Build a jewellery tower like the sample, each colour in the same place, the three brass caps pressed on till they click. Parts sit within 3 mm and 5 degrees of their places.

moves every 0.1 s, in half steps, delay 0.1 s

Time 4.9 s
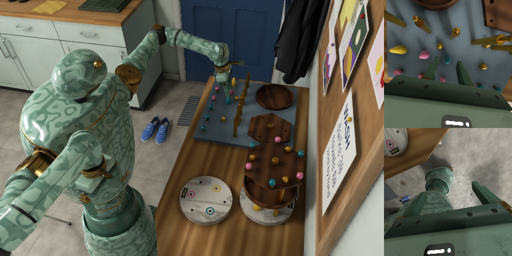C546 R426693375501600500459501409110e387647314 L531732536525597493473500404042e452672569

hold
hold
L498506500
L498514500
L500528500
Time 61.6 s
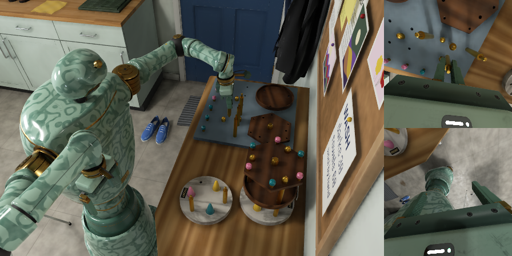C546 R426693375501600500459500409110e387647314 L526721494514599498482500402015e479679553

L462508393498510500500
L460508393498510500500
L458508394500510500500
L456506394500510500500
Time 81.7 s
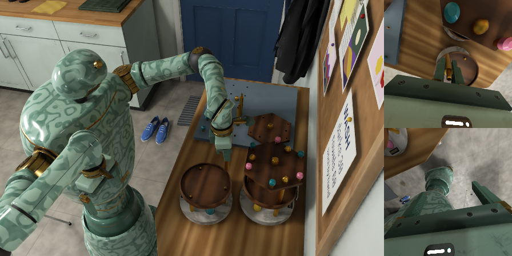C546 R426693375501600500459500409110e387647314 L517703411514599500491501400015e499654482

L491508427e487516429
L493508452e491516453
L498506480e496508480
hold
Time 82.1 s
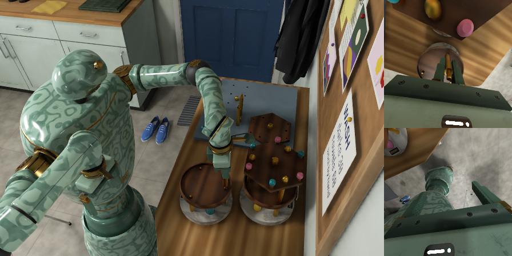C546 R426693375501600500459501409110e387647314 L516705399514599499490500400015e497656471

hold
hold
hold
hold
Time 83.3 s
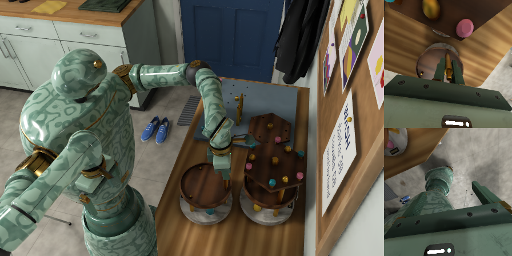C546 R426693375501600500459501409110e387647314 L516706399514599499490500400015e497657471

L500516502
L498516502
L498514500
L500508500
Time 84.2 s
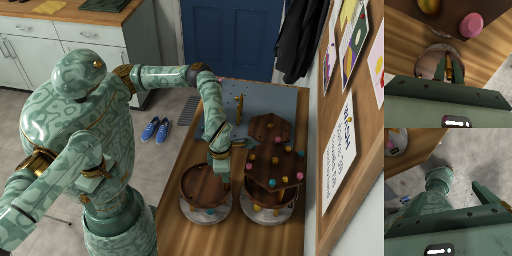C546 R426693375501600500459501409110e387647314 L516710400514599498490500400030e498659472

hold
L498494502
L498472502
L498448500500500502500
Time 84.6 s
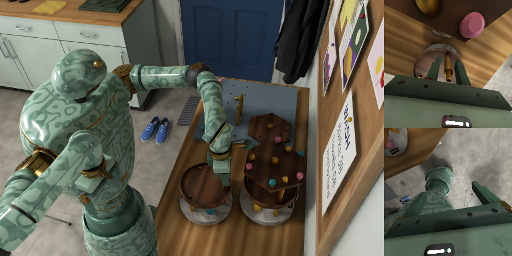C546 R426693375501600500459501409110e387647314 L516710400514599499490500400034e498658472

L498422498
L498406502500500504500
L502418520500500504500
L506444542500500504500
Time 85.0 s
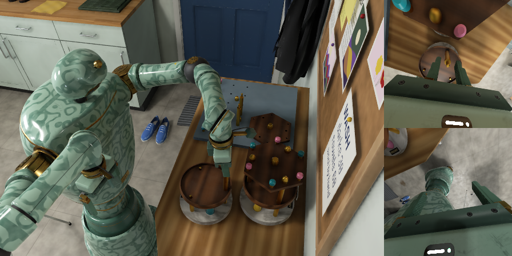C546 R426693375501600500459501409110e387647314 L516693400512599499490500400034e494649471

L515472573
L524488598500500504500
L527500612
L529508614502500504500
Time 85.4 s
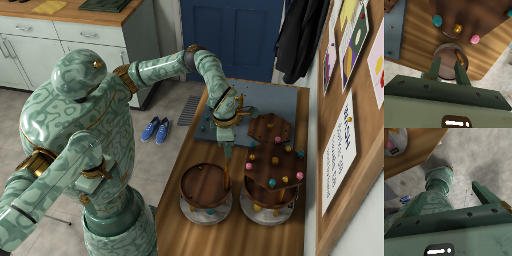C546 R426693375501600500459501409110e387647314 L520688416510600498490499400034e497647489

L531516614502500504500e512526599
L531522612500500504500
L531528610500500504500
L531530610502500504500
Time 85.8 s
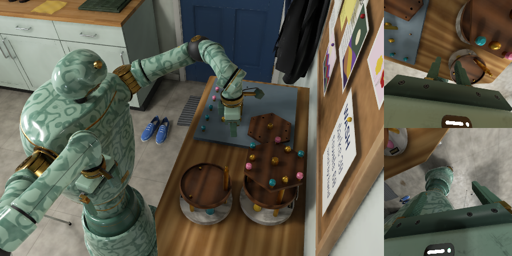C546 R426693375501600500459501409110e387648314 L525691437508600499490499401034e499651505

L528534608502500504500
L526538608502498504500
L522540608502498504500
L520540609500500504500
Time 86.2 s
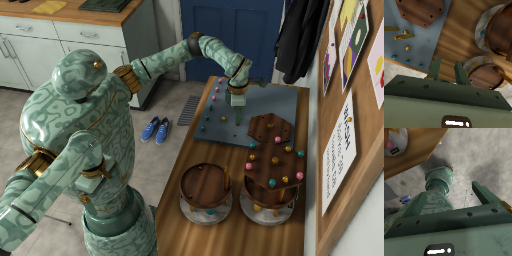C546 R426693375501600500459501409110e387648314 L532699462505600499491500400034e496660527

L518540607500500504500
L516540607502500504500
L512540603502500504500
L509536594
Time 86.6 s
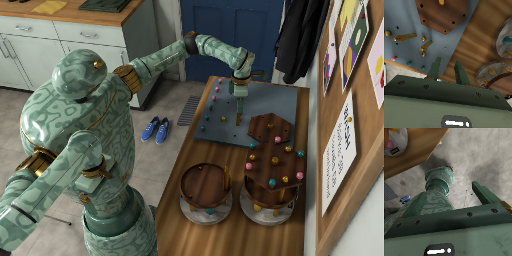C546 R426693375501600500459501409110e387647314 L536708485502600499490500400034e489668541

L505528570500500502500
L502520544
L502510520502500502500
hold
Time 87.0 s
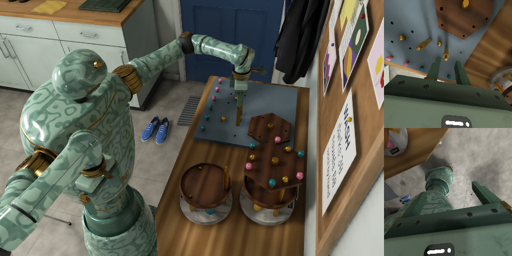C546 R426693375501600500459501409110e387647314 L537714498500600499490499400034e485671547

hold
L498498500
L498500500
L498506500
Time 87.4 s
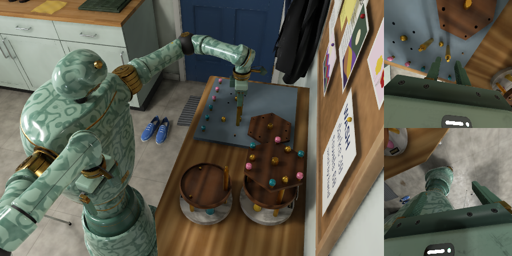C546 R426693375501600500459501409110e387647314 L537714498500600500490500400034e485671547

L498518500
L498538500
L498556500
L500564500
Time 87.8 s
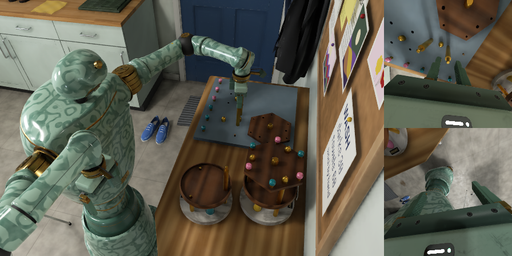C546 R426693375501600500459501409110e387647314 L537718498500600500490500400034e485672547

L500562500
L498548500
L498530500
L498514500
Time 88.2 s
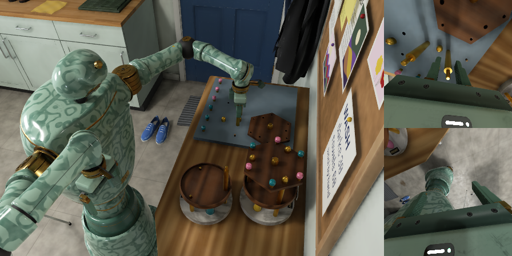C546 R426693375501600500459501409110e387647314 L537731498500600500490500400034e485677548

hold
hold
L500498500500500500466
hold
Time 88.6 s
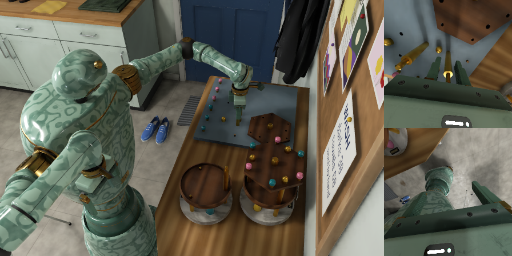C546 R426693375501600500459501409110e387647314 L537733498500600500490500400034e485677548

hold
hold
L498496500
L498484500
L498472498
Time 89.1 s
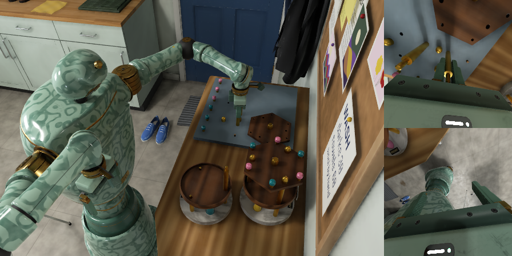C546 R426693375501600500459501409110e387647314 L537732498500600500490500400015e485677548

L495468490500502500500
L490470479500506500500
L479470452500508500500
L467470427500512500500
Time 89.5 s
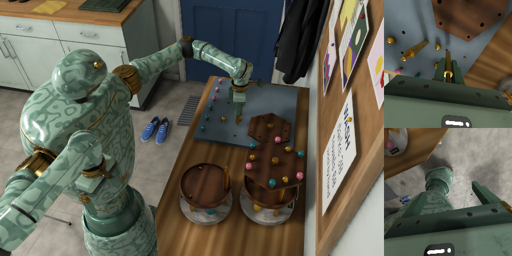C546 R426693375501600500459500409110e387647314 L536726495500600500488500401015e486675546

L459468411500514500500
L455466404500512500500
L455466404500512500500
L455468404498514500500
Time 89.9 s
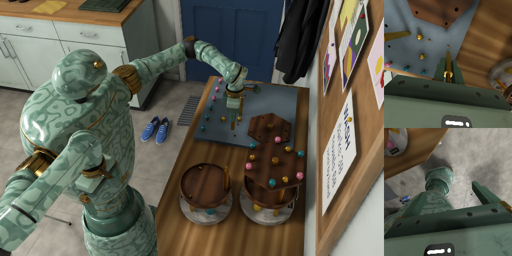C546 R426693375501600500459500409110e387647314 L527719476500600501479501402015e492671537

L454468402498514500500
L454466402498514500500
L454464402500512500500
L455464404500512502500
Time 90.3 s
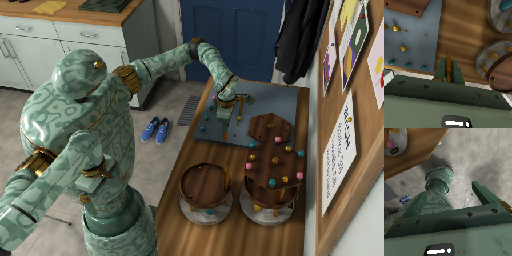C546 R426693375501600500459500409110e388647314 L518713455500600500469500405015e498664522

L455464406498514500500
L455464404498514500500
L451470404498512500500
L449476404500512500500
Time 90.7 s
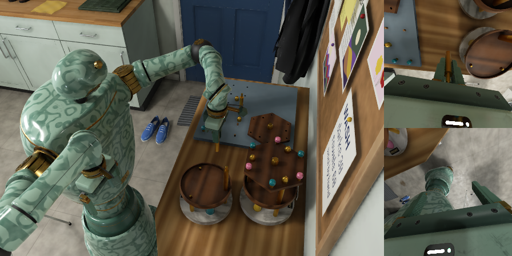C546 R426693375501600500459500409110e388647314 L508705435500600501460500408015e501657504

L449488404500514500500
L448496402498514500500e497496404
L448502400498514500500e491506406
L448504402498512500500e485506403
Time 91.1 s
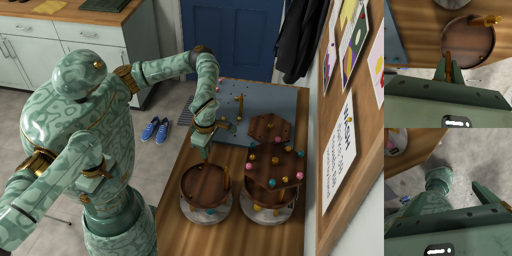C546 R426693375501600500459500409110e387647314 L497703415500600501452501412015e500655484

L451504406498512500500
L458504416498512500500
L470506437498512500500
L480506460500508500500
